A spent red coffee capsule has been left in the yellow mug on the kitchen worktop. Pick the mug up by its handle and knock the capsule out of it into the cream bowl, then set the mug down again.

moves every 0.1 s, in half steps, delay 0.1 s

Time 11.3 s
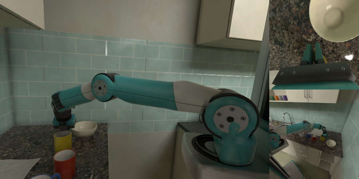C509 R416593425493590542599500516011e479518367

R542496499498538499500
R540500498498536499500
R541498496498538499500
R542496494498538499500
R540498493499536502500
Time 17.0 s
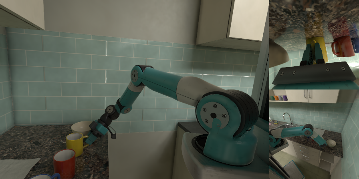C509 R445600414441571461556500417011e512509404

R492418533521498509500
R491416549528498509500
R491424561534500510500
R491438571537500510500
R491450578538502508500
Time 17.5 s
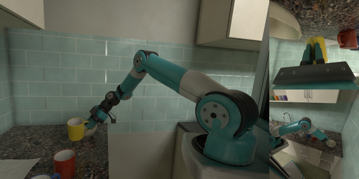C509 R443581424438574476556521420011e514493400

R491460583538502508500
R492464584538502508500
R492472584536502507500
R494478582537504505500
R494486582537504505500
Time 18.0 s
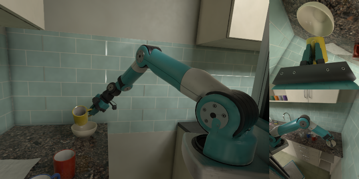C509 R441571446433574503553550432011e516490399

R494492582540502505500
R496502582538502504500
R497510577537502503500
R497522573536504500500
R498530564534502499500
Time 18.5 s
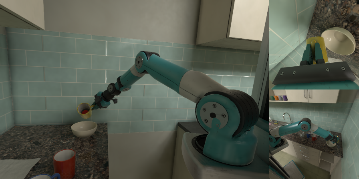C509 R439570467432567529550572453011e515497402

R499528545524502499500
R500522529516502501500
R499512512509500501500
hold
hold
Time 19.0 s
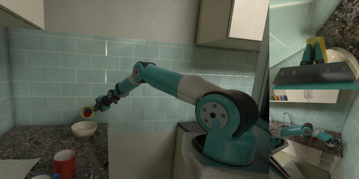C509 R439576478433560543551580468011e513506404

hold
R501496496505500503500
R500494493512500503500
R501492488519498503500
R501492484526498505500
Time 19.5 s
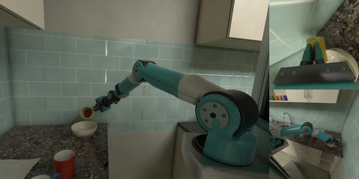C509 R439576477432557547550582473011e513505404

R504490479532498507500
R503490473536498507500
R503490473536498507500
R503492473537498505500
R503490473537498505500
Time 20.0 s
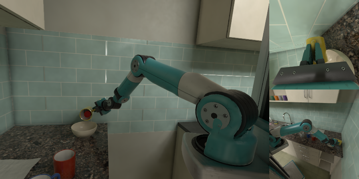C509 R440574471429537560546589500011e511500401

R503488471536500507500
R503490471536500507500
R503492473536500504500
R503494473536502504500
R501494469537502505500
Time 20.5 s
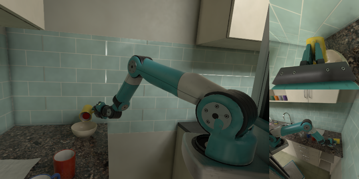C509 R441571464428512568543585530011e508501399

R502496472536504504500
R501496477531504504500
R499498480522502503500
R501498488515502503500
R500498493508502503500
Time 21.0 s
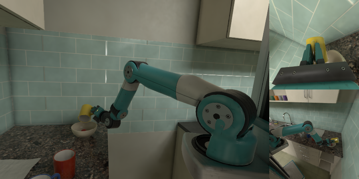C509 R441571458430492571542575551011e504506397

R499498497503500502500
hold
hold
R499498497496498502500
R499498494490498501500
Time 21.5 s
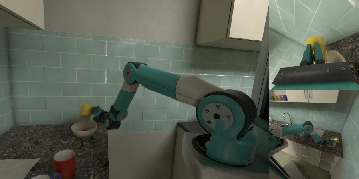C509 R441571457430490570542574552011e504507397

R501496488481496499500
R499494483473494501500
R502494482468494501500
R500496478465494498500
R501496477462494499500
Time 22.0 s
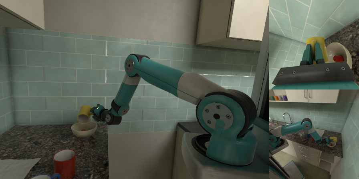C509 R441570453427506568540584536011e505500396

R501494474462494499500
R502494475464496500500
R502496475464496500500
R501496474464496500500
R501496474465496498500
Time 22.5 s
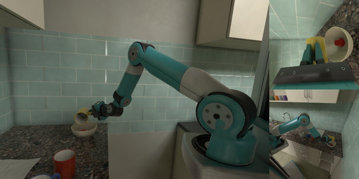C509 R441569446424530558541591507011e508488393

R501498474463498497500
R501498474463498497500
R502498472463498497500
R502502472463498497500
R503504471463498497500
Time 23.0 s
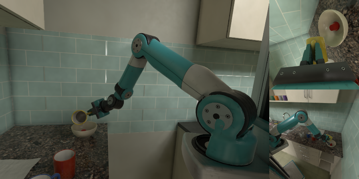C509 R442569439424550542544587477011e511481390

R502506472463498497500
R503506471463498497500
R502510472464498496500
R502514472464498496500
R502518472463500495500
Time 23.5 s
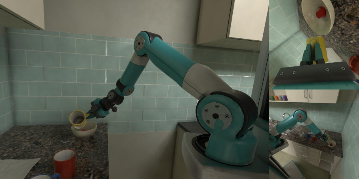C509 R442572431426564522548572450011e514479390

R504520472464500493500
R504524472464498493500
R503528473464498493500
R503530473464500493500
R505532474464500493500
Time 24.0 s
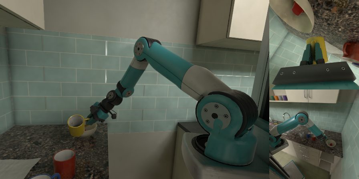C509 R443579424431572498553548430011e514483394

R505534474464500493500
R505538474465500491500
R503540473465500491500
R504544476465500491500
R506548477468500491500
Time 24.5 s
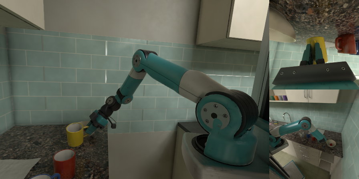C509 R444589417438573473555517419011e512494399

R504542483476500493500
R503540488481500497500
R502530494
R501520498496500499500
R498508499
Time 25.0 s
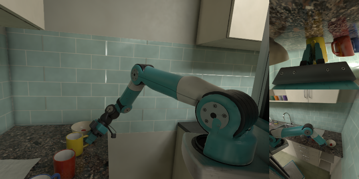C509 R445600414441571461556501417011e512509404

hold
R500502500
hold
R500504500501500498521
hold
hold
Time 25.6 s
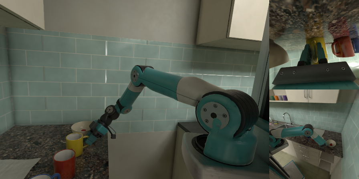C509 R445601414441571460556500417030e511510404

hold
R502498501500500500514
R507488504
R515476510500500500505
R525458517
